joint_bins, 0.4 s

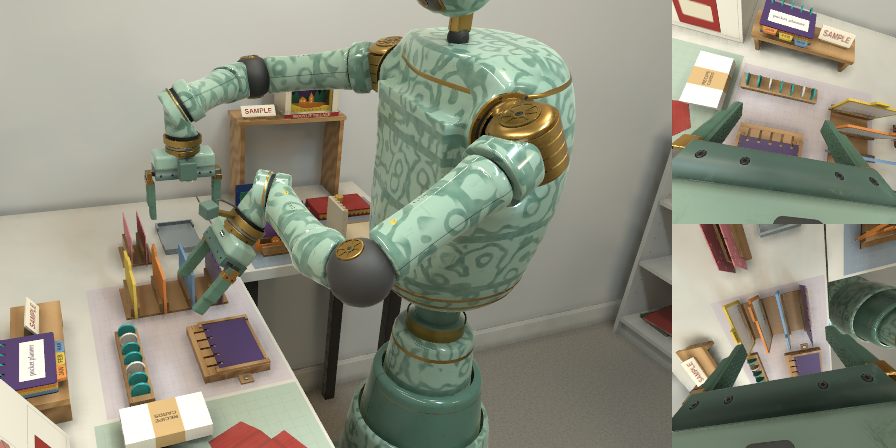R joints 81 37 -80 95 116 -113 0, 494 -179 993, 0 0 -100, -100 -8 0, 110. L joints 67 17 -87 103 58 -110 -55, 508 31 944, 64 5 -77, 8 -100 1, 110. Torso joints 376. Base. Camera 628 980 1546, -33 -83 -44, -94 33 8

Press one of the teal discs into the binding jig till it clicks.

128 128 128 128 128 128 128 255 131 98 124 59 108 178 93 79 128 128 128 128
